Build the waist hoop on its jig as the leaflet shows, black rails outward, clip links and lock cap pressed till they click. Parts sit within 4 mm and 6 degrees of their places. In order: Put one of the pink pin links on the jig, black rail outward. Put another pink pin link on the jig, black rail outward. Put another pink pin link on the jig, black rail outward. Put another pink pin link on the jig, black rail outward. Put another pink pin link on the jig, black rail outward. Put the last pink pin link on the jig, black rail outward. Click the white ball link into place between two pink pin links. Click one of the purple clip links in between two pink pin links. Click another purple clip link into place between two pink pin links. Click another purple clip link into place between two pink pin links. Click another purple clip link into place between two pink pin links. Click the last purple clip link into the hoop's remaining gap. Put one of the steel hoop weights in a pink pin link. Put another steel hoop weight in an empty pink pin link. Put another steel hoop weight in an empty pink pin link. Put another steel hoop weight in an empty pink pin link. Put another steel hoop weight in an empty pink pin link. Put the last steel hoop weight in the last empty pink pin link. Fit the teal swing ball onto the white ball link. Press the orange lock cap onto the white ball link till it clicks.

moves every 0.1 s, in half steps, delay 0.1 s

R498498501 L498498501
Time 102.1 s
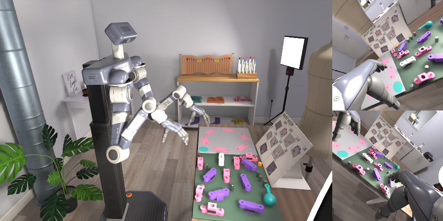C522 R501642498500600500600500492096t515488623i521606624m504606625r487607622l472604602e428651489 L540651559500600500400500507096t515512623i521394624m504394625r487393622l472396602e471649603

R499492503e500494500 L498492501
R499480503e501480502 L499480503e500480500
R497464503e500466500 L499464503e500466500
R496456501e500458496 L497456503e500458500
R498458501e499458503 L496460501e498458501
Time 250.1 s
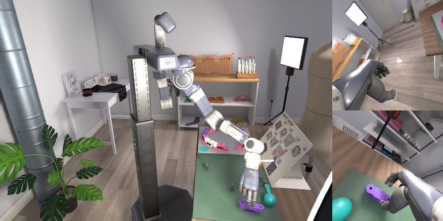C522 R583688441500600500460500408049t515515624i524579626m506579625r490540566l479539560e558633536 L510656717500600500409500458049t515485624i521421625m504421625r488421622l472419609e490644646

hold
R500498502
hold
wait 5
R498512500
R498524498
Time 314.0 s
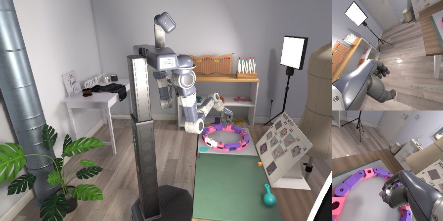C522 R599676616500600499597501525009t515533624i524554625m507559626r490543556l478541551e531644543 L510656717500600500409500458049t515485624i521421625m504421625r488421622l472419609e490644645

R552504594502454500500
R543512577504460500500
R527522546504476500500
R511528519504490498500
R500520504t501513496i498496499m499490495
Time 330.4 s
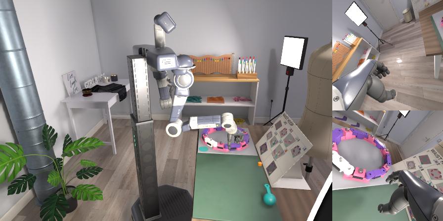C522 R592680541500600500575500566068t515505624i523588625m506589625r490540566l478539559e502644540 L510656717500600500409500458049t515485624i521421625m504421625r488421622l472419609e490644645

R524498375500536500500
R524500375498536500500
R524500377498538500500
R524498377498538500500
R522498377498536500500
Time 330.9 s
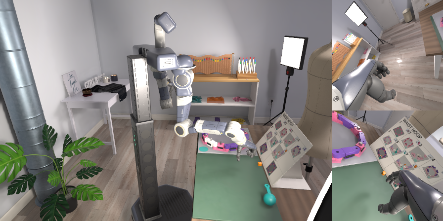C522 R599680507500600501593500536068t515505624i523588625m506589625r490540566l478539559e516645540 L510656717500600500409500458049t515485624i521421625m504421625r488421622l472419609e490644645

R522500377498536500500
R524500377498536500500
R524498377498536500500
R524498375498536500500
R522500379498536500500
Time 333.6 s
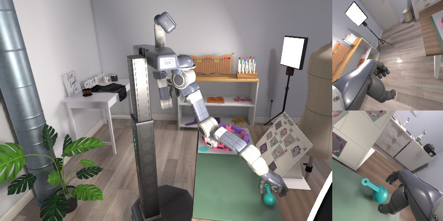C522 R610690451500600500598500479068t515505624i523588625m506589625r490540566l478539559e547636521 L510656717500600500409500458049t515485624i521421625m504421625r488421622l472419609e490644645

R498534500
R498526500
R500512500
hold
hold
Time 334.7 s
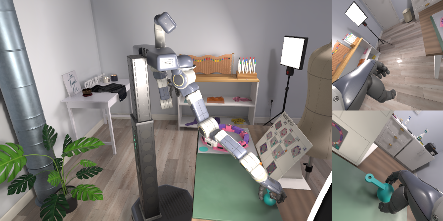C522 R610699451500600500598500479059t515510624i523583625m506584625r490540566l478539559e547636520 L510656717500600500409500458049t515485624i521421625m504421625r488421622l472419609e490644645

Rt500504500i500495500m500495500
Rt500504500i500495500m500495500
Rt500501500i500499500m500499500
Rt501511499i500495499m500496499r500500499l501501499
Rt502523496i499490498m500491497r500500497l501500497
Rt502530494i499486498m500487497l501500497
Rt502528494m500487497r500500497l501500497
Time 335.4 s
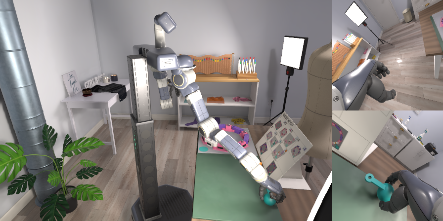C522 R610699451500600500598500479049t515514624i524578625m506578625r490540565l479539558e547636520 L510656717500600500409500458049t515485624i521421625m504421625r488421622l472419609e490644645

R498494500t502529493i499484497m500485496r500500497l501500497
R498474500
R498448502r500500497l500500498
R498420506
R491404515500502500500t503529493m499485496r500501497l500501498
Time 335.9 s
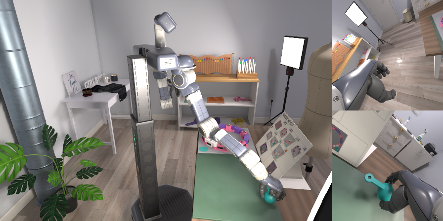C522 R610694451500600500598500479048t515515624i524578625m507578625r490540560l479539554e547637521 L510656717500600500409500458049t515485624i521421625m504421625r488421622l472419609e490644645

R473422552500510500500
R454456593502516500500
R445480613502520500500r499501499l500501499
R442492617500522500500
R440498616500520500500
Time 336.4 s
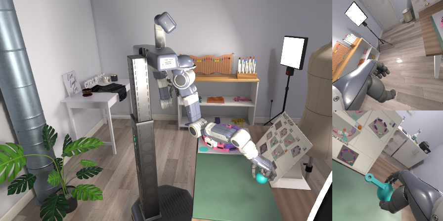C522 R602678468500600499595500469048t515515624i524578625m506578625r490541557l479540552e533644535 L510656717500600500409500458049t515485624i521421625m504421625r488421622l472419609e490644645

R440500616502520500500r500501499l500501499
R442500617502520500500
R442500617502520500500e367470506
R442500617502522500500
R442500617502522500500
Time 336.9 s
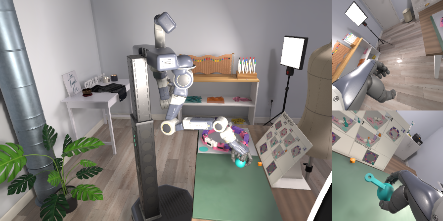C522 R586678500500600499587499451048t515515624i524578625m506577625r490542556l478542551e493642542 L510656717500600500409500458049t515485624i521421625m504421625r488421622l472419609e490644645

R444498617502520500500
R445498615502520500500e439464486
R443500613502522500500e457472485
R443500613502522500500
R445500615502522500500
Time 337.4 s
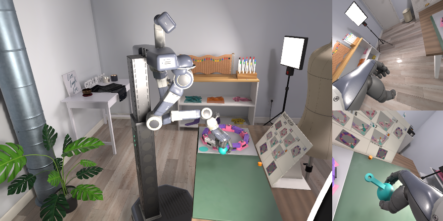C522 R571678532500600499576499435048t515515624i524578625m506577625r490542556l478542551e472631540 L510656717500600500409500458049t515485624i521421625m504421625r488421622l472419609e490644645

R445502615500522500500
R443502613500520502500
R447506609502520502500
R456526587500516502500e537524510
R468548560500512502500
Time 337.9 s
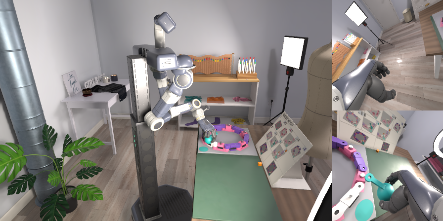C522 R556678564501600500562499421048t515515624i524578625m506577625r490542556l478542551e474633540 L510656717500600500409500458049t515485624i521421625m504421625r488421622l472419609e490644645

R484552531
R495544508
R498524498
hold
hold
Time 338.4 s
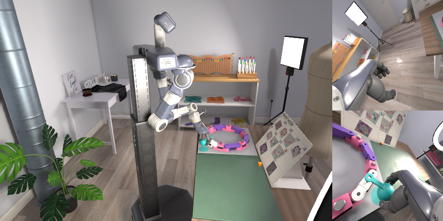C522 R552690573500600499557499418048t515515624i524577625m506577625r490542556l478542551e478635542 L510656717500600500409500458049t515485624i521421625m504421625r488421622l472419609e490644645

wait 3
R500500496
hold
R498498496
hold
hold
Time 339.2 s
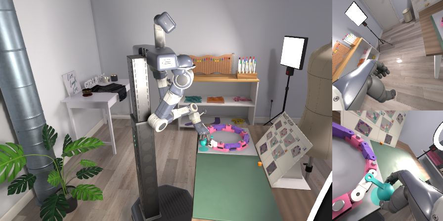C522 R552690572500600500557500418048t515515624i524577625m506577625r490542556l478542551e478635542 L510656717500600500409500458049t515485624i521421625m504421625r488421622l472419609e490644645

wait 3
R496498498
R494498496
R496500496
R498504498
R498508498
R498512498
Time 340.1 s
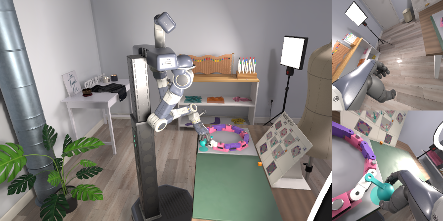C522 R551690572500600500558500418048t515515624i524577625m506577625r490542556l478542551e477635541 L510656717500600500409500458049t515485624i521421625m504421625r488421622l472419609e490644645

R498516498
R500518498
R500518498
R498516498
R498510498
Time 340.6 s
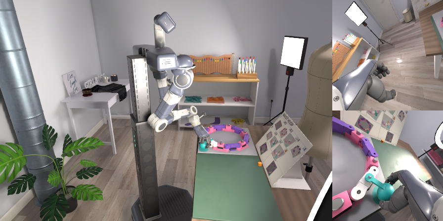C522 R551695572500600499557500418048t515515624i524577625m506577625r490542556l478542551e478635541 L510656717500600500409500458049t515485624i521421625m504421625r488421622l472419609e490644645

hold
hold
Rt501515498i499492499m500493499
R500498498t500499500i500499500m500499500
Rt500499500i500502500m500501500
Rt500498500i500503500m500503500
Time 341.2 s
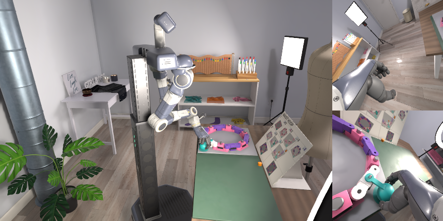C522 R551696572500600500557500418050t515512624i524578625m506578625r490542556l478542551e478635541 L510656717500600500409500458049t515485624i521421625m504421625r488421622l472419609e490644645

R498498500t500498500i500504500m500504500
Rt500493500i500507500m500508500r500499502l500499501
R500496498m500506500r500497503l501497503
R500490498t500496500r500499506l501498505
R498472498t500499500r500500504
R502452496t500501500r500500503l500500502
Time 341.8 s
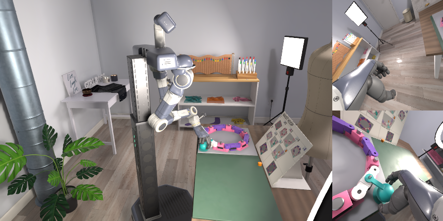C522 R551695572500600500557500418066t515506624i524586625m506586625r490540560l479539554e478635541 L510656717500600500409500458049t515485624i521421625m504421625r488421622l472419609e490644645

R519436485500502498500r500500502l500500503
R542432471500506500500r500500502
R575456453500510500500r500500502l500500503
R602484436500512500500r500500502
R613498429500514500500r500500502
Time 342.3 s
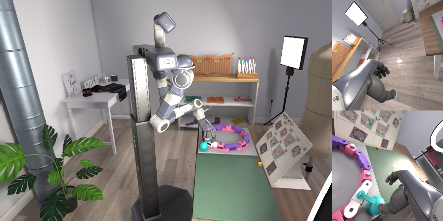C522 R560681567500600500554500416065t515506624i524586625m506586625r490540564l478539558e483638543 L510656717500600500409500458049t515485624i521421625m504421625r488421622l472419609e490644645

R613500429500516500500
R611498429500514500500
R611498429500514498500
R611498429502516498500
R611498429502514500500
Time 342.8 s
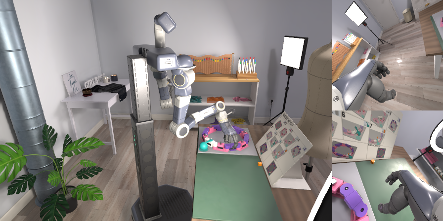C522 R592681548500600499542499409065t515506624i524586625m506586625r490540566l478539559e512645535 L510656717500600500409500458049t515485624i521421625m504421625r488421622l472419609e490644645

R611498431500514500500
R608500433500514498500
R598506440500514498500
R579514451500510498500
R546526469500506498500e543480489
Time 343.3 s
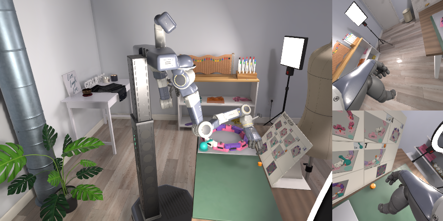C522 R621682529500600500529500404065t515506624i524586625m506586625r490540566l478539559e542639523 L510656717500600500409500458049t515485624i521421625m504421625r488421622l472419609e490644645

R517532485
R502520496
R498506502
hold
hold
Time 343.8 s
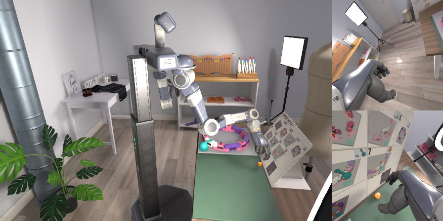C522 R628687525500600500526500404065t515506624i524586625m506586625r490540566l478539559e547637522 L510656717500600500409500458049t515485624i521421625m504421625r488421622l472419609e490644645

hold
hold
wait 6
R498514502t500508500i499491500m500492500
R498532504500498502500t500512500i499487500m500488500
R496548502t500512500i500488500m500488500
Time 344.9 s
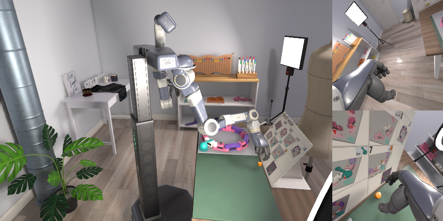C522 R628690526500600500527500404056t515511624i524581625m506582625r490540566l478539559e547637522 L510656717500600500409500458049t515485624i521421625m504421625r488421622l472419609e490644645

R498554500t500510500i500495500m500495500
R498548500t500503500i500496500m500496500
R498534500t500503500i500498500
R498516500t500502500i500498500m500497500
Rt501512497i499494499m500494498r500500498l501500498
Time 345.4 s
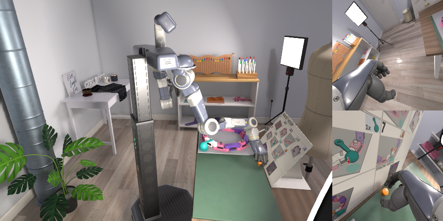C522 R628702526499600500527500404035t515521625i524571625m506572625r490540566l478539559e548637524 L510656717500600500409500458049t515485624i521421625m504421625r488421622l472419609e490644645

Rt500501500i500499500m500499500r500500501l501500500
Ri500501500m500501500r500500501
R498500498t499499501i501498501m500498501l500500501
R498502498t500503500m500496500
R498504498t500505500i500495500m500496500
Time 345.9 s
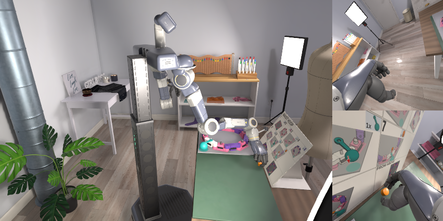C522 R628702526499600500527500404028t515525624i524568626m506568625r490540566l479539559e548637524 L510656717500600500409500458049t515485624i521421625m504421625r488421622l472419609e490644645

Rt500504500i500494500m500495500
R500500500t500504500i500494499
Rt500504500i500494500m500495500
Rt500504500i500494500m500495500
Rt500499500i499500500m500495500
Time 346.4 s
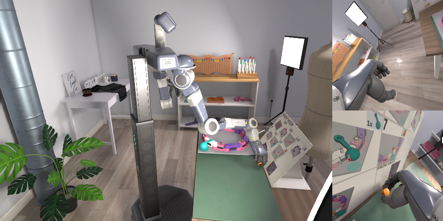C522 R628702526499600500527500404016t515530625i524561626m506562625r490540566l479539559e548637524 L510656717500600500409500458049t515485624i521421625m504421625r488421622l472419609e490644645

Rt501508497i499496498m500497498r500500499
Rt502518494i498493497m500495497r500500497l500500497
Rl501500497
Ri499492497m499494497r500500497
Rt501514496r500500497l501501498
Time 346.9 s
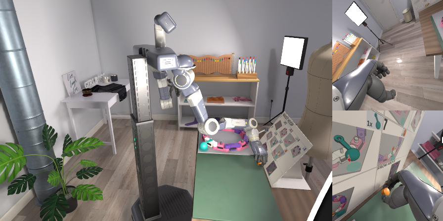C522 R628702526499600500527500404013t515532624i524560625m506561625r490540563l479539557e548637524 L510656717500600500409500458049t515485624i521421625m504421625r488421622l472419609e490644645

Rr500500497l500500498
Rt502515496r500500497l500500498
R498496500t502515495r500500497l500500498
R498476500i498491497l500501498
R498452500t502516495m500493497r500501498l500501498
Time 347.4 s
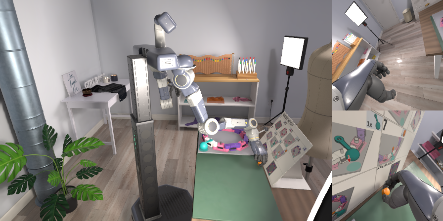C522 R628702526499600500527500404012t515533624i525560625m505560624r490540559l479540554e548637524 L510656717500600500409500458049t515485624i521421625m504421625r488421622l472419609e490644645

R496424502500498500500r500501498l500501498
R487408509500494500500t503517494i497490496e491502485
R456428537500478500500t503519493i497489496m500492496r499501499l500501499e460516491
R424458565500462500500t503520493i497488496
R407482582500454500500m500491496r500501499
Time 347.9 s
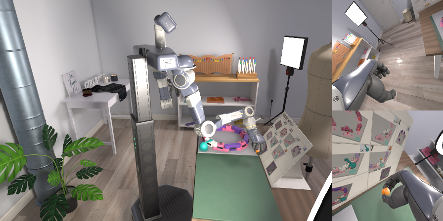C522 R622683532500600500538500408012t515533624i524560625m505560624r490541557l478541551e543639522 L510656717500600500409500458049t515485624i521421625m504421625r488421622l472419609e490644646

R402496586500452502500r500502499
R402502588500450502500
R404500588502450500500
R404498588502450500500
R402498586500452500500
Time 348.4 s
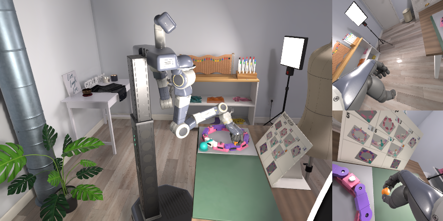C522 R596682555499600501575501434012t515533624i524560625m505560624r490543556l478542551e509645538 L510656717500600500409500458049t515485624i521421625m504421625r488421622l472419609e490644646

R402500584500452498500
R405500580500452498500e409464486
R415502573500456500500e441476456
R428502562500464500500
R447504545502474502500
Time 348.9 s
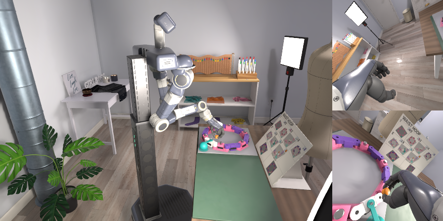C522 R571681577500600500596500472012t515533624i524560625m505560624r490543556l478542551e480636543 L510656717500600500409500458049t515485624i521421625m504421625r488421622l472419609e490644646

R466506530502482502500
R483504513
R494502504500498500500
hold
hold
